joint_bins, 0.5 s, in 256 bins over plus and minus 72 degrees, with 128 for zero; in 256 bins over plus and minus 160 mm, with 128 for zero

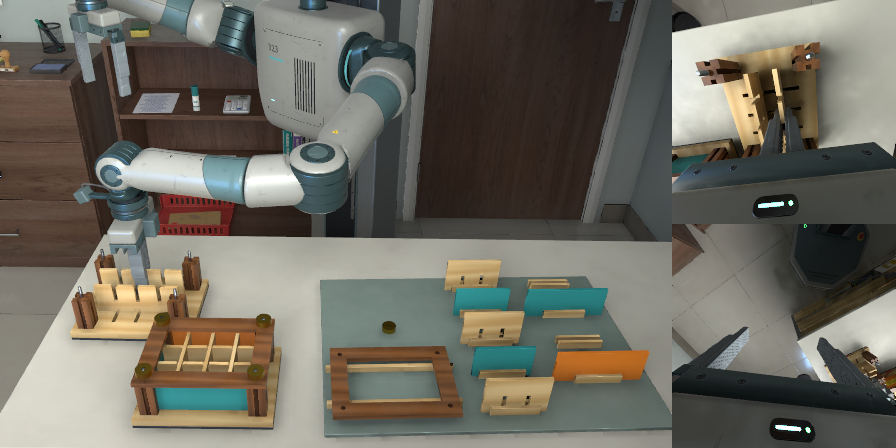R joints 118 54 -88 122 -63 102 -109, 453 -272 310, 0 0 -100, 0 100 0, 128. L joints 82 23 -85 84 -97 92 9, 670 100 47, 0 0 -100, -78 -62 0, 6. Torso joints 600. Base. Camera 1204 1005 801, -66 -53 -52, -63 77 1

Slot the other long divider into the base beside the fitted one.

128 128 128 128 128 128 128 255 127 128 127 128 127 127 128 0 128 128 128 128
